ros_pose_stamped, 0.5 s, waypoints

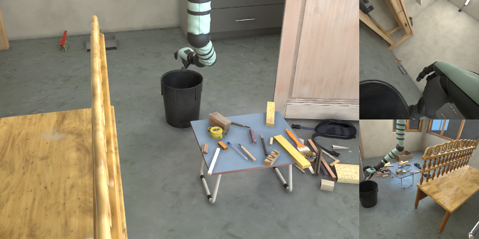R 142 -379 375, 21 -58 -79, 61 -55 57, 40, tips 15 9 125, 24 84 126, 5 43 74, -11 40 66, -27 38 59. Base. Camera -177 1634 1330, 14 -83 -55, -99 -15 -2
pose: {position: {x: 0.1418, y: -0.3795, z: 0.3746}, orientation: {x: 0.881, y: 0.344, z: -0.005, w: 0.326}}
gripper: {position: 0.0399}
thumb: {thumb_x: 0.0153, thumb_y: 0.0089, thumb_z: 0.1245}
index: {index_x: 0.0239, index_y: 0.0842, index_z: 0.1255}
middle: {middle_x: 0.0050, middle_y: 0.0434, middle_z: 0.0741}
ring: {ring_x: -0.0113, ring_y: 0.0400, ring_z: 0.0659}
little: {little_x: -0.0270, little_y: 0.0375, little_z: 0.0593}
base: {forward: 0.0000, left: 0.0000, turn_left: 0.000}

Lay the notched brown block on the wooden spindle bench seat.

pose: {position: {x: 0.1418, y: -0.3761, z: 0.3932}, orientation: {x: 0.859, y: 0.394, z: -0.024, w: 0.326}}
gripper: {position: 0.0296}
thumb: {thumb_x: 0.0148, thumb_y: 0.0157, thumb_z: 0.1243}
index: {index_x: 0.0232, index_y: 0.0745, index_z: 0.1252}
middle: {middle_x: 0.0050, middle_y: 0.0434, middle_z: 0.0750}
ring: {ring_x: -0.0113, ring_y: 0.0400, ring_z: 0.0669}
little: {little_x: -0.0270, little_y: 0.0375, little_z: 0.0603}
base: {forward: -0.0001, left: 0.0001, turn_left: 0.000}
